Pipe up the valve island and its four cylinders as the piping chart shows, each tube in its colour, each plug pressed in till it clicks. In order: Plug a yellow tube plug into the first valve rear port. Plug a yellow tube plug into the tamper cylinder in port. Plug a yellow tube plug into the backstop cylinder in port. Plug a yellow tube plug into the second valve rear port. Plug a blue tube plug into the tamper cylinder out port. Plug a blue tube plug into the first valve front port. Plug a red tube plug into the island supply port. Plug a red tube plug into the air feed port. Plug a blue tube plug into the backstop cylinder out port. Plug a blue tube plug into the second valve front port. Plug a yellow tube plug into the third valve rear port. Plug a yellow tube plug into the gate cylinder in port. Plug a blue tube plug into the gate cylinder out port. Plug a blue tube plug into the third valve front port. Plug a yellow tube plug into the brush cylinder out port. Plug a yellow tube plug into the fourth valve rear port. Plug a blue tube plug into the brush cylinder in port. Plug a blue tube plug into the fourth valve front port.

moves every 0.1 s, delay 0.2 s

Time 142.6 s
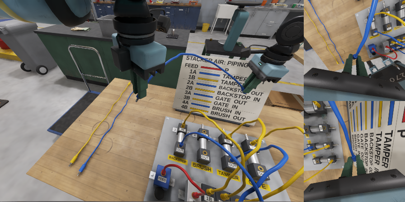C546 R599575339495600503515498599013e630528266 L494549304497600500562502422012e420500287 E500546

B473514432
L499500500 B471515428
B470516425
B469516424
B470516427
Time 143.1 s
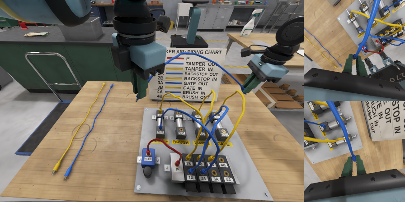C546 R599575339495600503515498599013e629528272 L494549304497600500562502422012e418500286 E500546

B472515431
B475513436
B478511444
B481509454
B485507464
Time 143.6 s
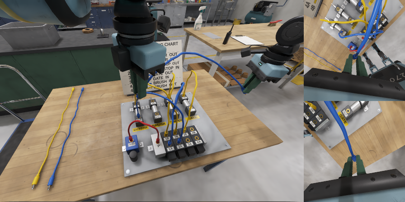C546 R599575339495600503515497599012e630529271 L494549304497600500562502422012e419500287 E500546

B490505476
B495503488
hold
R500501501499500500500
hold
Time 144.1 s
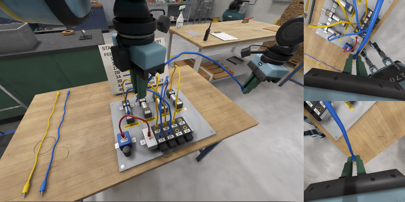C546 R599575339495600503515497599012e631529267 L494549304497600500562502422012e420500287 E500546

hold
hold
hold
hold
hold
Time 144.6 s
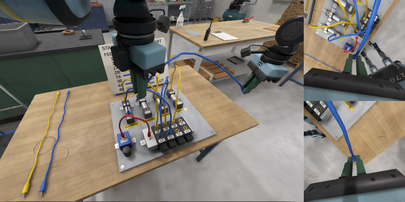C546 R599575339495600503515498599012e630528267 L494549304497600500562502422012e420500287 E500546

hold
hold
hold
Le500505503
Le500514508
Le500520511
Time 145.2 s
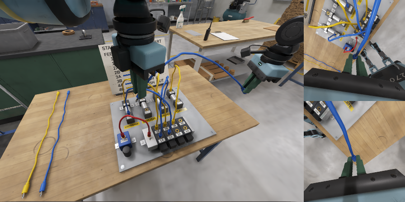C546 R599575339495600503515498599012e630528266 L494549304497600500562502422012e420500287 E500546

Le501522512
Le503521511
R496501502500499502500 L508501496501498498500
R490501505501499506500 L519503492503495496500
R483501509502498509500 L530504487506493494500
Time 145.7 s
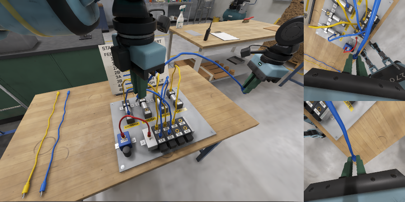C546 R598575339494600503514498599012e630528266 L494549304498600500562501422012e421510293 E500546

R479503511502497511500 L539507484508491492500
R475504512502497513500 L543511485509489491500
R472505512501497514500 L543514487509489491500e529501503
R471507512501496514500 L542518491510489492500e532505504
R469508512502496514500 L541522495510488492500e533504502
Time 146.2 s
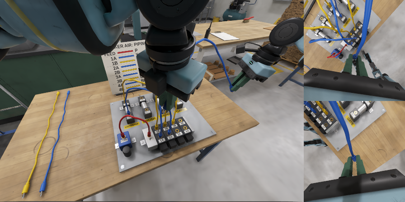C546 R589576344477597505511498599012e628531270 L511553297508599512573502432012e430509294 E500546

R467509511502497513500 L538528500510489492500
R466511509501497512500e491510511 L533534507510489493500
R463511509501496513500e489511513 L526538513510489494500
R461514510500496513500e487514513 L519540517511489494500
R461515512500496513500 L509537520511488495500
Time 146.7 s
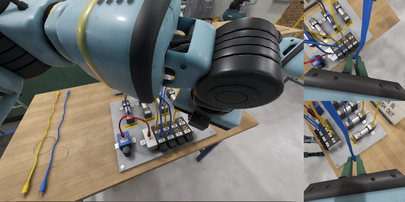C546 R569581351451587504503497600012e624537276 L534569297517592535588502452012e448512295 E500546

R460515513500495513500 L499534522512488495500
R461517513500495513500 L490533522511488496500
R462519512500496512500 L483532521511489497500e501510503
R470521510500497510500 L484530518509491498500
R479522508500498507500 L488528513506493499500
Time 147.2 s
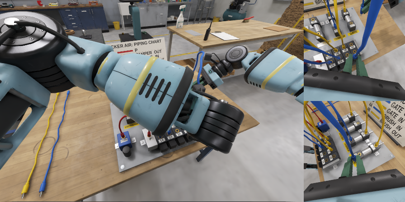C546 R549589357433574499495498600012e613547285 L536587306515583555596502472012e456520296 E500546

R488521504500498504500 L493525507503496500500
R495518502 L497520503502498500500
R499512501 L499512501
hold
hold
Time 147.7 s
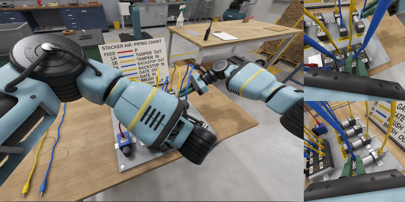C546 R539601360425566495491497600012e604557290 L530602312509576564599502483012e458528297 E500546

hold
hold
hold
hold
hold
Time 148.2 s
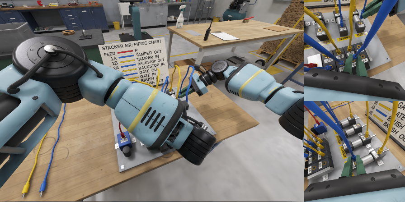C546 R539602360425566495491497600012e604557290 L530603313509576564599502483012e458528298 E500546

R500503501e499498501 L500504500
R500505501 L500507500
R501507502 L500509499
R501507502 L500508499e502503500
R500506501 L500507500e501501500
R500505500 L500506500e501501500
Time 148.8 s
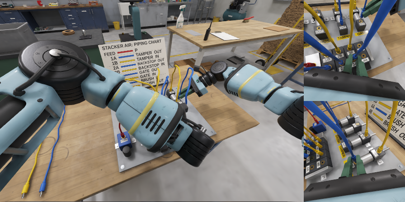C546 R539604361425566495491497600012e603557290 L530605312509576564599502483012e458530298 E500546

R500506500 L500506499
R500505500 L500505500
R500503500
L499503501
L499503501499500500500
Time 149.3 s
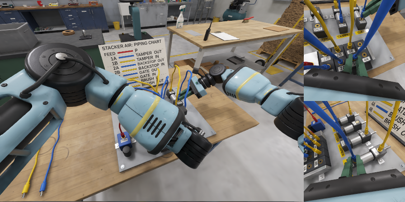C546 R540607361425566495491497600013e602559291 L530608312509576565599502483012e460531298 E500546

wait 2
L500504501
L499504501
hold
L500502502
L500501501
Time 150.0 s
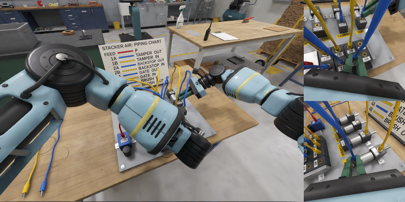C546 R540607361425566495491497600013e602559291 L530608312510576564599502483012e459532298 E500546

L501502501
L500503501
L500504501499500500500
L500505500
L500505500
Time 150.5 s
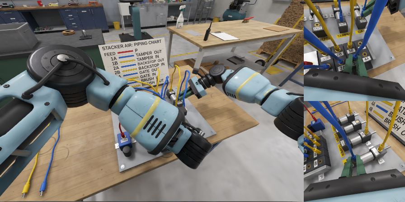C546 R540607361425566495491497600013e602559291 L530609312509576564599502483012e460532298 E500546

L500505500
L500506500
L500508500499500501500
L500508500
L499509500
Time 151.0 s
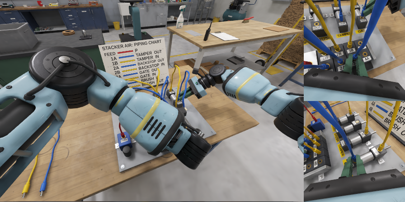C546 R540607361425566495491497600013e602559291 L530610312509576564599502483012e460533298 E500546

L499509500499500501500
L499509500
L499510500499500501500
hold
L499509500499500500500
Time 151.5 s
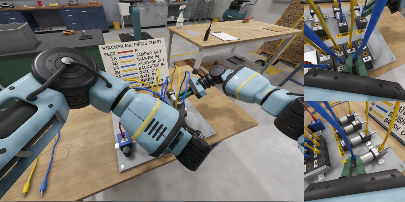C546 R540607361425566495491497600013e602559291 L530610312509575566599503484012e461533298 E500546

L499509500499499500500
L499509501499499501500
L499510501499500501500
L499510501500500501500
hold
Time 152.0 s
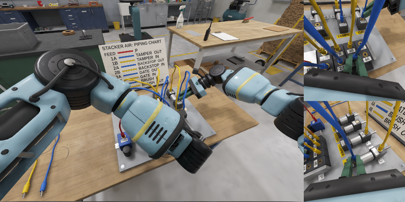C546 R540607361425566495491497600012e602559291 L530610313508573568599503485012e461534298 E500546

hold
L499507501499500500500
L499508501500500500500
L499509501
hold
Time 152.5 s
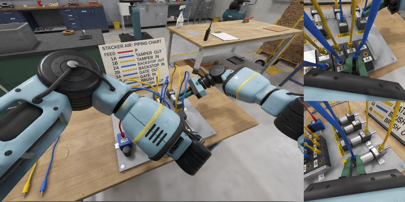C546 R540607361425566495491497600012e602559291 L530611313509572569599503485012e462534298 E500546

L499510501499500501500
R500501501 L500501501500500500500
hold
hold
hold
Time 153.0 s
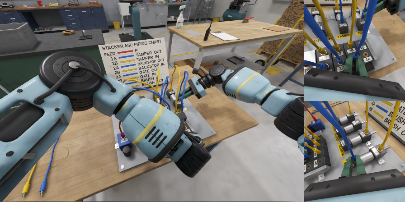C546 R539607361425566495491497600012e602559291 L530611312509571570599503485012e462535297 E500546

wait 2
R500503501
R500505501
R500507501
R500508501
R500508501
R500510501
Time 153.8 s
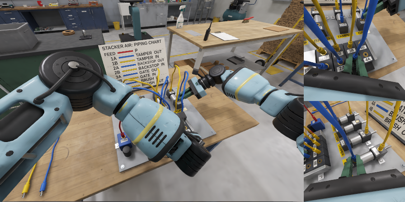C546 R540608361425566495491497600012e601560291 L530611313509571570599503485012e462535298 E500546

R500511501
R500512501
R500512501
hold
hold
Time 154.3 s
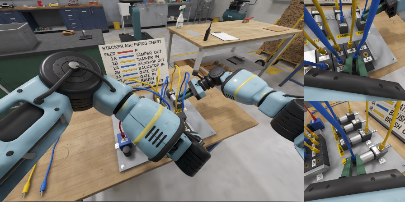C546 R540610361424565495491497600012e601561291 L530611313509571570599503485012e462535298 E500546

R500504501 L500500501
R501500500500500499500
R501499500
R501499500501500500500
hold
hold
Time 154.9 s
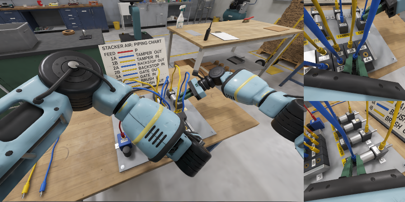C546 R540610361425565495491498600012e601561290 L530611312509571570599503485012e462535297 E500546

R500499500500500500510 L500500501501500500510
hold
hold
hold
hold
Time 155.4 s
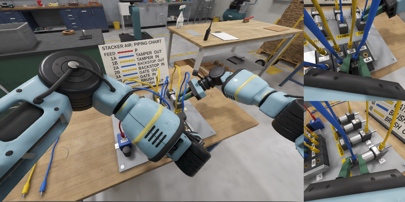C546 R540609361424565495491497600022e601561290 L530611313509571570599503485022e462535297 E500546

hold
R509492501 L499492491
R518483503 L497484482499500500500
R525475503501498496500 L493483476496500501500e497487499
R526471502501496491500 L490487473493501502500e492489501
R523470503502495487500e500470504 L488494476489502502500e486493503
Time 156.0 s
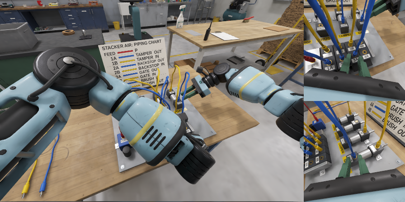C546 R545604362425566495491497600022e603559290 L529607307509572569599503485022e462533297 E500546

R520473502502494485500e496469504 L487500479487503502500
R518473502503493484500 L486503481486503502500
R517476501503493484500 L486506482486503503500
R516475503504493484500 L485505482486503504500
R516475504504493484500 L484505481486503504500
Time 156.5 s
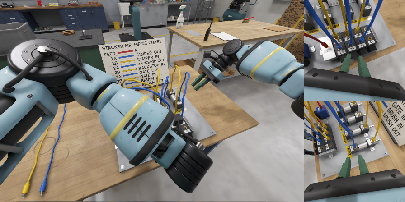C546 R557589363445583491479496598022e603544292 L522605295509585551598503479022e454530299 E500546

R516473505504493485500 L482504482486503503500
R516473506505493485500 L480503481485503503500
R515474508505492485500 L478501481485503504500
R514475509505492486500 L477500480486504505500e478499501
R512479510506492486500 L477499479486504504500
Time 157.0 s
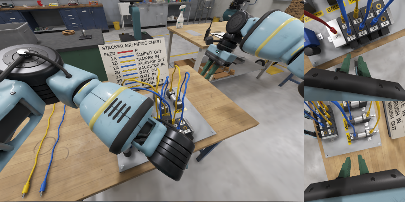C546 R566574365473596494465496594022e597532294 L512607284505596526596502473022e443532300 E500546

R511483511506492486500 L477499477486503504500
R509486511506493487500 L479499478487502504500
R507489510506494488500 L481498481489502504500
R506492508505495491500 L485498484490502504500
R504495506504496493500 L489499487492502503500
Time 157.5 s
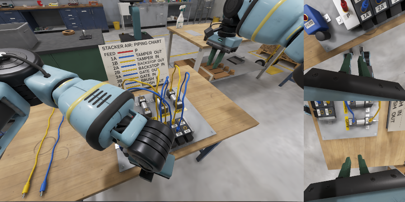C546 R572564371499600502451498587022e588523295 L500606273499600501594502466022e432534301 E500546

R502498504 L494500493
R500499501501499499500 L498500498
hold
hold
hold
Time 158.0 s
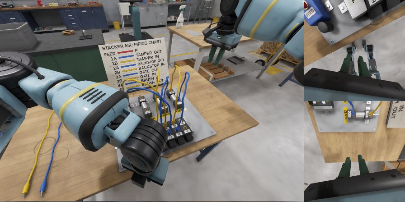C546 R574562373507599507446498584022e586521295 L496606268495600492593502464022e428535300 E500546

B502501505
B505503515
B509506526
B512508536
B515510544
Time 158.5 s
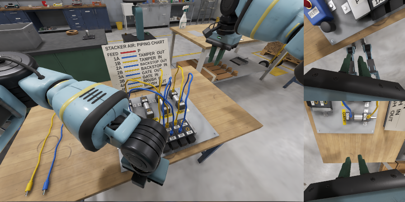C546 R573562373507599508446497584022e587521294 L496606268495600492593502464022e429535301 E500546

B518512553
B521514560
B522516567
B524517571
B525517575
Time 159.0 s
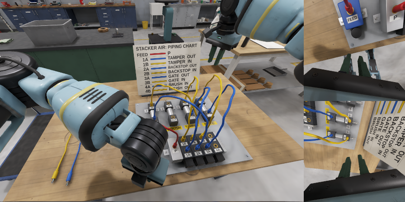C546 R573562373507599507446498584022e589521292 L496606268495600492593502464022e431535301 E500546

B525518577
B526519578
B526518577
B525517575
B523517571
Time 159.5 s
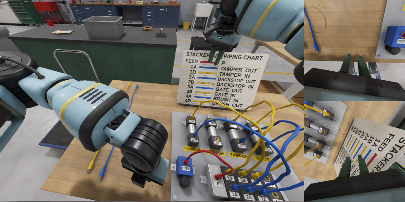C546 R574562373507599507446498584022e590521291 L496606268495600492593502464022e432535301 E500546

B521516565
B520514560
B518511552
B515509544
B511508534
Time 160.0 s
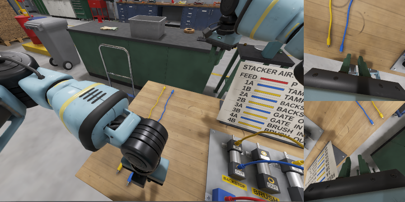C546 R574562373507599507446498584022e589521292 L496606268495600492593502464022e431535301 E500546

B508506525
B505503515
hold
hold
hold
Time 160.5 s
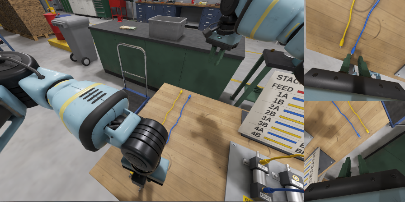C546 R574562373507599507446498584022e587521295 L496606268495600492593501464022e429535300 E500546

hold
hold
hold
hold
hold
